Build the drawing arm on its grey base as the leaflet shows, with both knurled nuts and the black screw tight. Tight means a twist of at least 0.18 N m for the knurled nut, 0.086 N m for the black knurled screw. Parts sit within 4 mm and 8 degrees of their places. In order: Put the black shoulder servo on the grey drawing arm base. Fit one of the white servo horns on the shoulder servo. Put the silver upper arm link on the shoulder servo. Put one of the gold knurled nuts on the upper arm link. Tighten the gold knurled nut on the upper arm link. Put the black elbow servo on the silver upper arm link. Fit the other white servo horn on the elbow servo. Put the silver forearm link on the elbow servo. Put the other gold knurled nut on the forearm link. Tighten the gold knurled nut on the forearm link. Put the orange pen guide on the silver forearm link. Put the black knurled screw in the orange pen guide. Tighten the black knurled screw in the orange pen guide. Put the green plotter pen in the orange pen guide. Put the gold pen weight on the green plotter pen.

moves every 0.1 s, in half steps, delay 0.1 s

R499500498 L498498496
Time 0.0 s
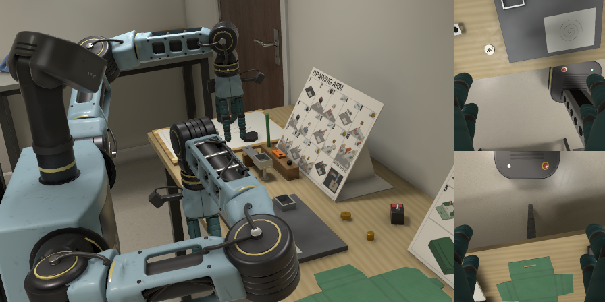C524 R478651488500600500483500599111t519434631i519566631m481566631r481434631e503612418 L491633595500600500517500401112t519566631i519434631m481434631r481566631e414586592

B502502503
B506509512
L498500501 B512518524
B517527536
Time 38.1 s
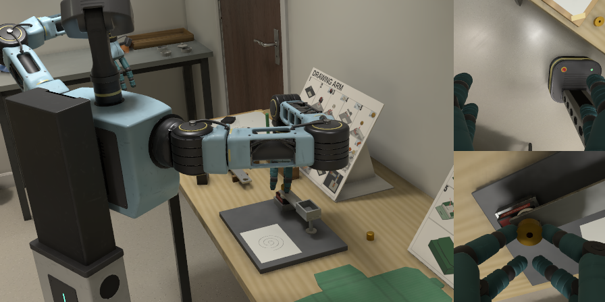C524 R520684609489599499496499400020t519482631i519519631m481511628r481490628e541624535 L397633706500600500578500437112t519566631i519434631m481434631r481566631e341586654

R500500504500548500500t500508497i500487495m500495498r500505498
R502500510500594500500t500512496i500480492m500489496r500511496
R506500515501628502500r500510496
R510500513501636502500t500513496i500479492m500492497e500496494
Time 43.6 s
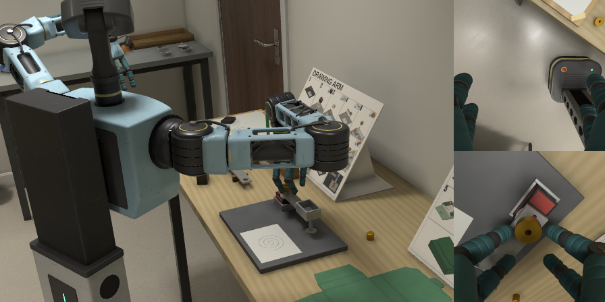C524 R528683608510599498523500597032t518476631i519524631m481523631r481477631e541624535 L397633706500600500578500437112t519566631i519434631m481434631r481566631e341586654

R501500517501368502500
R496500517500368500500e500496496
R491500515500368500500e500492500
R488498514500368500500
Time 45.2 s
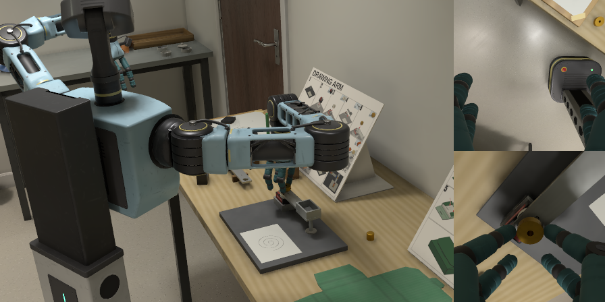C524 R520684611492600503465500406024t518481631i519521631m481519631r481480631e541624535 L397633706500600500578500437112t519566631i519434631m481434631r481566631e341586654

R499498498500498500500t500504498i500494498m500494498r500505498
Rt500510496i500485494m500487494r500512495
Rt500515494i500477491m500480491r500518492
Ri500477491m500483492r500516493
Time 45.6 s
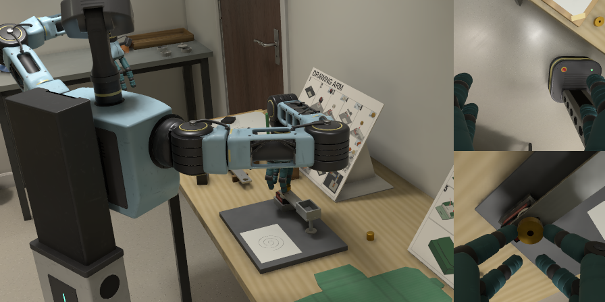C524 R519684611492600502468500405021t518482631i519520631m481510628r481489628e541625535 L397633706500600500578500437112t519566631i519434631m481434631r481566631e341586654

Rt500515495i500476491r500511495
Ri500477491m500491496r500509496
Rt500514495i500478491m500492496
Rt500513495i500479492m500493497r500507497
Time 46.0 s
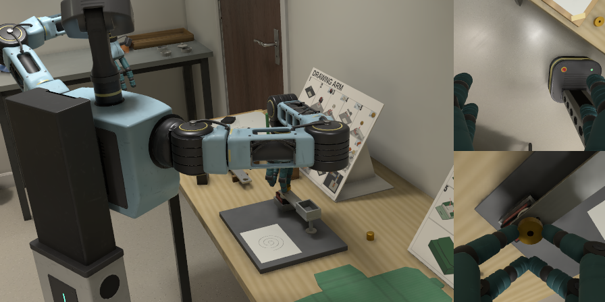C524 R519684611492600502468500405020t518483631i519519631m481505627r481493627e541624535 L397633706500600500578500437112t519566631i519434631m481434631r481566631e341586654

R500500500500508500500t500511496i500481493m500495498r500506498
R503500503500544500500i500482493m500496498r500505498
R508498508500588500500t500510496r500504498
R511498511500618500500i500483494m500496498e500498500
R514500512500628500500t500510497m500497499r500503499e501492502
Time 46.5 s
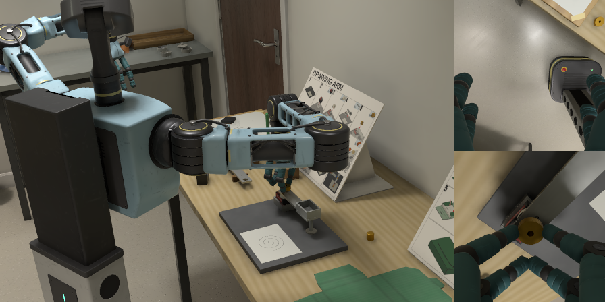C524 R520684612493600505438499421020t518483631i519520631m481505627r481493627e541625535 L397633706500600500578500437112t519566631i519434631m481434631r481566631e341586654

R516500508499630498500i500484495
R518498506499630498500i500484494
R520498500500630500500
R518500497502630499500
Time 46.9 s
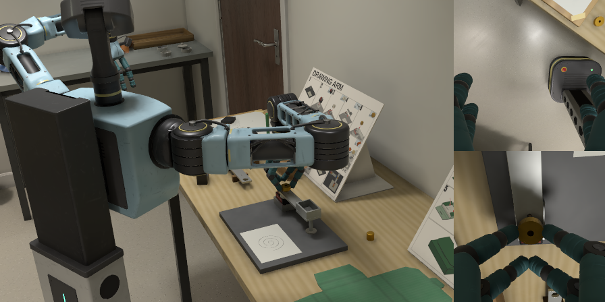C524 R524684614500600508400500500020t518483631i519520631m481506627r481492628e541624535 L397633706500600500578500437112t519566631i519434631m481434631r481566631e341586654

R518500492502630499500t500509497i500485495m500498499r500502499
R517500489500630500500t500508497i500486495e500496504
R516500487500630500500m500499499r500501499
R511500485500630500500
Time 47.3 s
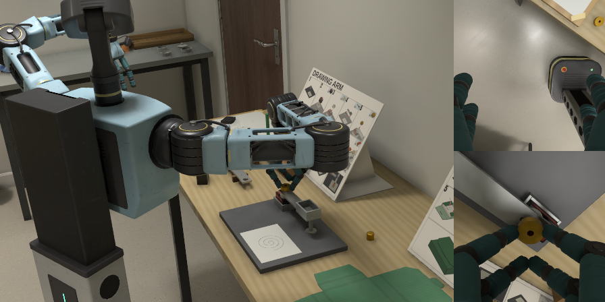C524 R527684612506600505431500572021t518483631i519520631m481506627r481492628e541624535 L397633706500600500578500437112t519566631i519434631m481434631r481566631e341586654

R507500482500630500500
R504500479500632500500t500510497i500485495m500497499r500503499
R501500478500632500500t500511496i500483494m500495498r500505498e500500504
R498500479500630500500e500498504
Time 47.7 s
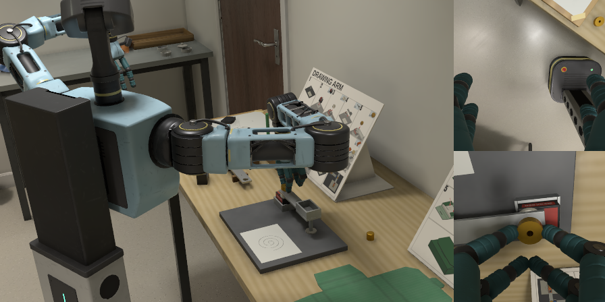C524 R528684609508600499506500600021t518482631i519519631m481506627r481492627e541625535 L397633706500600500578500437112t519566631i519434631m481434631r481566631e341586654

R494500481500630500500e500498504
R490500482500630500500
R487500484500630500500
R484500487500630500500
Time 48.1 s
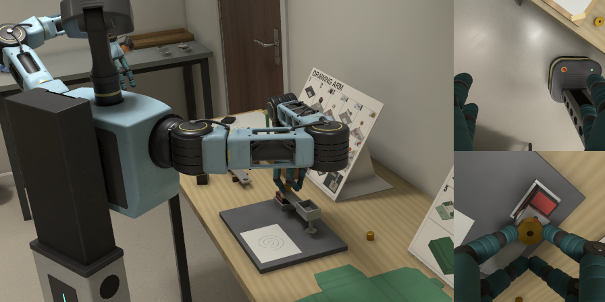C524 R527684606505600494576500565020t518483631i519519631m481505627r481493627e541625535 L397633706500600500578500437112t519566631i519434631m481434631r481566631e341586654

R483500490500630500500
R480500493500632500500e500500504
R481500497500632500500
R481500501500632500500
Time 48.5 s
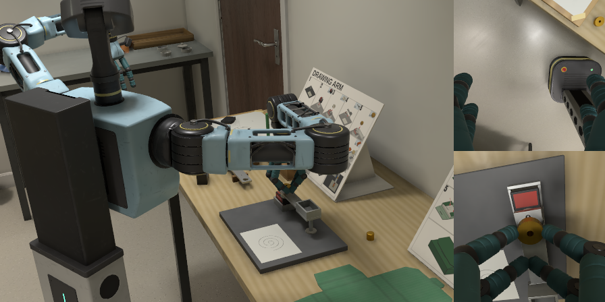C524 R523684605499600492599500489020t518483631i519519631m481505627r481493627e541626535 L397633706500600500578500437112t519566631i519434631m481434631r481566631e341586654

R483500505500630500500
R484500509500624500500
R490500506500588500500
R494500502500550500500t500508498i500487496m500497499r500503499
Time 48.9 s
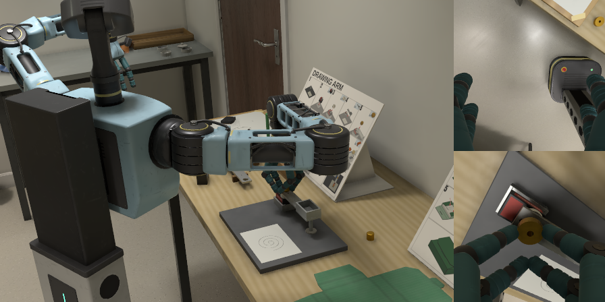C524 R520684606494600494570500429020t518483631i519519631m481505627r481493627e541627535 L397633706500600500578500437112t519566631i519434631m481434631r481566631e341586654

Rt500503500i500496499m500499500r500501500
Rt500499500i500501500m500501500r500499500
Rt500497500i500503500m500503500r500497500
Rt500495499i500505500m500505500r500495500
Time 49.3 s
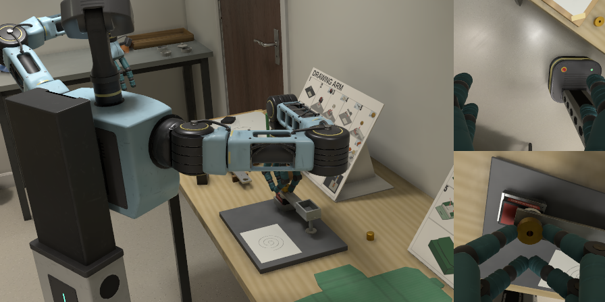C524 R520684607493600495560500420023t518481631i519521631m481506628r481492628e541627535 L397633706500600500578500437112t519566631i519434631m481434631r481566631e341586654

Rt500495500i500506500m500512502r500490502
Rt500497500i500502500m500513503r500489503
R499498498i500499500m500511503r500490503
Rm500507502
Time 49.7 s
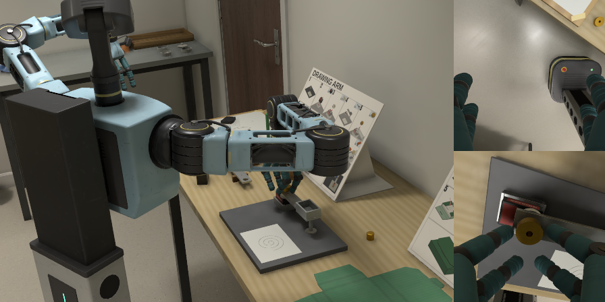C524 R520684606493600495560500420032t518476631i519525631m481519630r481481630e541627535 L397633706500600500578500437112t519566631i519434631m481434631r481566631e341586654

Rm500504501r500496501
hold
Rm500502500
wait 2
R506498493500454500500e501490502
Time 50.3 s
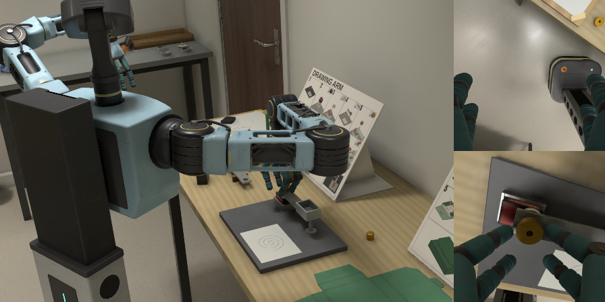C524 R520684606493600495560500420031t518476631i519523631m481523631r481477631e541627535 L397633706500600500578500437112t519566631i519434631m481434631r481566631e341586654

R511496489500406500500
R516496487500374500500
R517498489500368500500
R519500494500366500500
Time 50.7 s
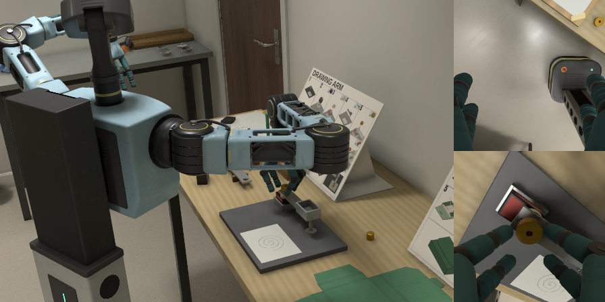C524 R522684605497600492593500464031t518476631i519523631m481524631r481477631e541626534 L397633706500600500578500437112t519566631i519434631m481434631r481566631e341586654

R519500499500366500500e501492502
R519500503500364500500
R518498506500364500500
R515498511500364500500
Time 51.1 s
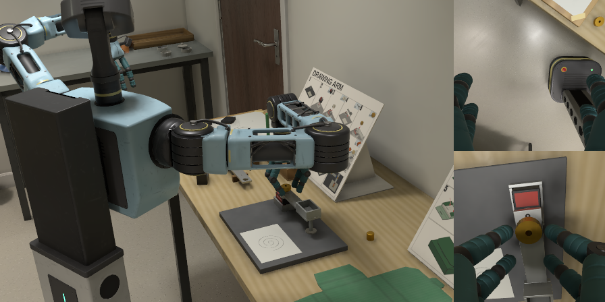C524 R526684605503600492589500545031t518476631i519523631m481524631r481477631e541625535 L397633706500600500578500437112t519566631i519434631m481434631r481566631e341586654

R514498513502366499500
R509500516502366499500
R505500517500364500500e501494502
R501500517500364500500e501490502
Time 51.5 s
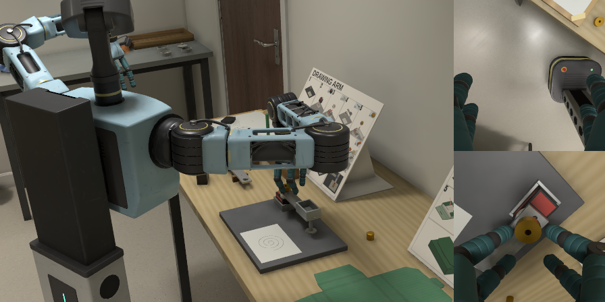C524 R528684608508600498526500597031t518476631i519523631m481524631r481477631e541625535 L397633706500600500578500437112t519566631i519434631m481434631r481566631e341586654

R497498519500364500500
R494498516502366499500
R489498515502366499500
R486500513500366500500
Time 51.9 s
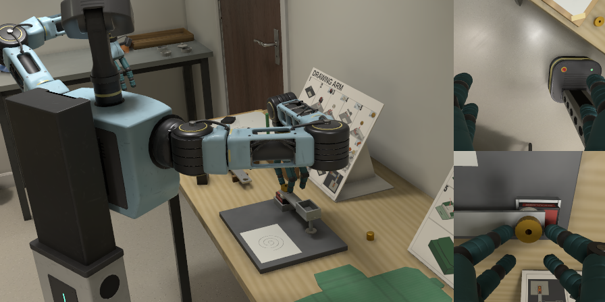C524 R527684612506600505437500577031t518476631i519523631m481524631r481477631e541624534 L397633706500600500578500437112t519566631i519434631m481434631r481566631e341586654

R482500510500364500500e501496502
R481500506500364500500
R481498501502364499500
R479498496502366499500
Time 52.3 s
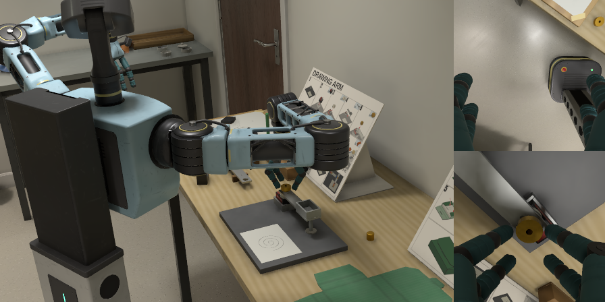C524 R524684614501600508401500514031t518476631i519523631m481524631r481477631e541624535 L397633706500600500578500437112t519566631i519434631m481434631r481566631e341586654

R482498493500366500500
R482500488500366500500e500498504
R484500487500364500500e501496502
R486500482500364500500e500496504
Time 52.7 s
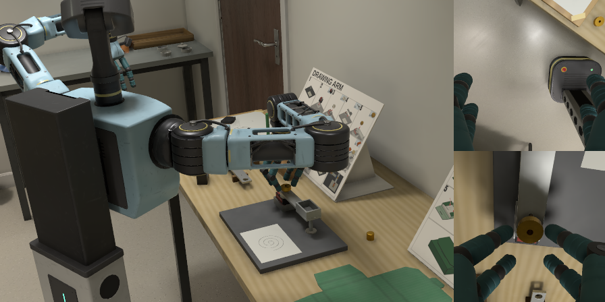C524 R521684613495600506423500436031t518476631i519523631m481524631r481477631e541624535 L397633706500600500578500437112t519566631i519434631m481434631r481566631e341586654

R490502482500372500500t500505500i500495500m500496500r500505500e501498502
R494502485500412500500e500500504
R499500492500456500500t500505500i500495500m500496500r500505500
Rt500505500i500500499m500496500r500505500
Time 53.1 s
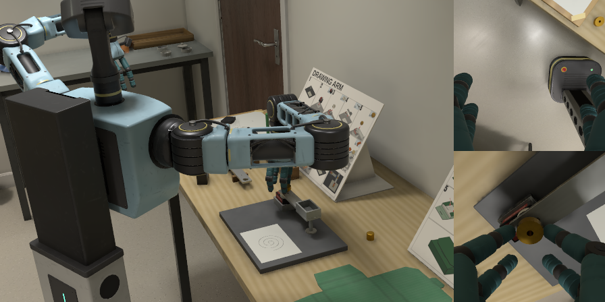C524 R519684610492600501483500401024t518480631i519521632m481520631r481481631e541624535 L397633706500600500578500437112t519566631i519434631m481434631r481566631e341586654

R499500498t501500500m500496500
Rt500503499i500494498m500497499r500503499
Rt500508497i500484495m500489496r500511496
Rt500514495i500476492m500482493r500518492
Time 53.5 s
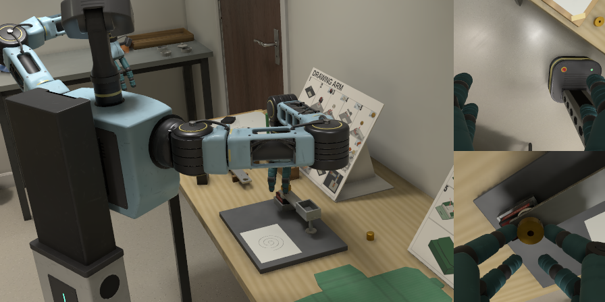C524 R519684610492600501484499401023t519481631i519521631m481517630r481485631e541624535 L397633706500600500578500437112t519566631i519434631m481434631r481566631e341586654

Rt500515494i500476490m500482492r500518491
Rt500516494i500476490r500513494
Rt500515494i500477491m500491496r500509496
Rt500514495i500478492m500493497r500507497
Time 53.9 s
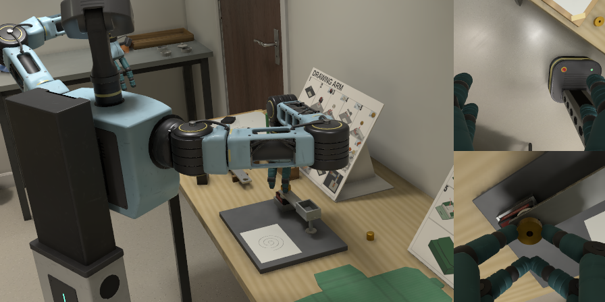C524 R519684610492600501484499401020t518483631i519519631m481507627r481495627e541624535 L397633706500600500578500437112t519566631i519434631m481434631r481566631e341586654

Rt500513495i500479492
Ri500480492m500494497r500506497
R500498500502508499500t500512496i500481493m500495498r500505498
R502498506502546499500
R506498510500590500500t500511496
R510500513500620500500i500482493m500496498r500504498
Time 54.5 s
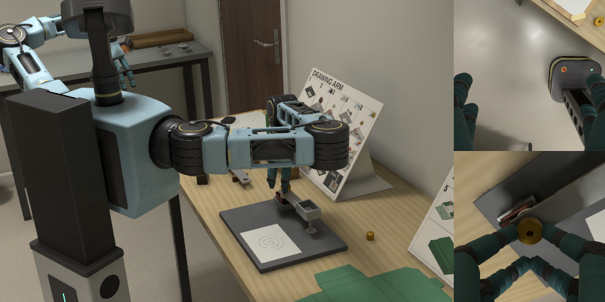C524 R519684611492600503468500405020t518482631i519519631m481507627r481495627e541624535 L397633706500600500578500437112t519566631i519434631m481434631r481566631e341586654

R512500512500632500500
R515498511502634499500e500498500
R518498507502634499500e500494500
R520498502502634499500e500494500
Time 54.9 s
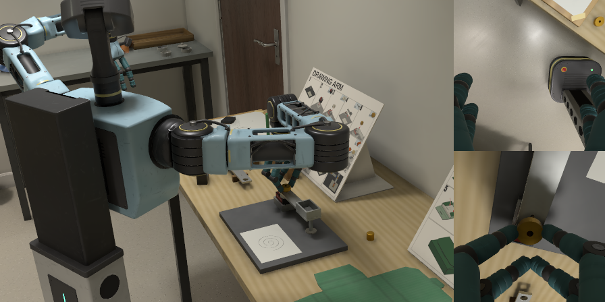C524 R522684614497600508406500467020t518482631i519519631m481507627r481495627e541624535 L397633706500600500578500437112t519566631i519434631m481434631r481566631e341586654

R519500499500634500500e500500500
R519500494500634500500e500500504
R518500490500634500500e500500504
R516500487500634500500
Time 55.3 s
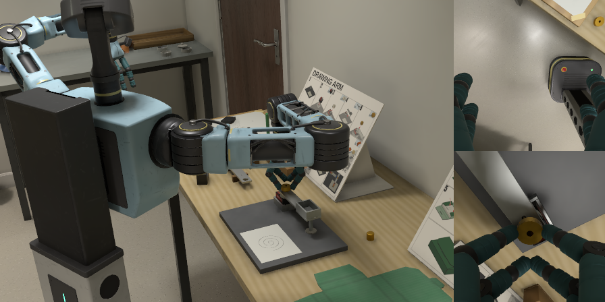C524 R526684613503600507408500538020t518482631i519519631m481507627r481495627e541624535 L397633706500600500578500437112t519566631i519434631m481434631r481566631e341586654

R515498483500634500500
R511500480500634500500
R507500480500634500500e500500504
R502500480500634500500e500498504
